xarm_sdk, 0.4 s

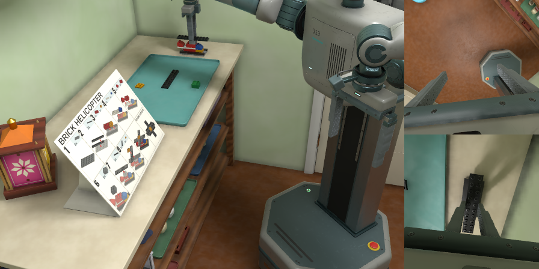R 147 -866 888, 0 0 -100, -75 -67 0, 31. L 381 356 1106, 0 0 -100, 0 -100 0, 128. Base. Camera 1078 884 1757, -38 -71 -60, -86 51 -5
right.set_servo_cartesian([146.5, -866.3, 888.2, 179.8, 0.1, -48.3])
right.set_gripper_position(206)
left.set_servo_cartesian([380.5, 356.5, 1106.2, 180.0, 0.1, 0.1])
left.set_gripper_position(850)
base.move(0.0, 0.0, 0.0)

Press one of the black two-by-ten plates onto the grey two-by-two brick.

right.set_servo_cartesian([146.3, -864.5, 876.4, 179.7, 0.1, -48.3])
right.set_gripper_position(1)
left.set_servo_cartesian([380.4, 358.0, 1105.7, 179.9, 0.0, 0.1])
base.move(0.1, 0.0, 0.0)
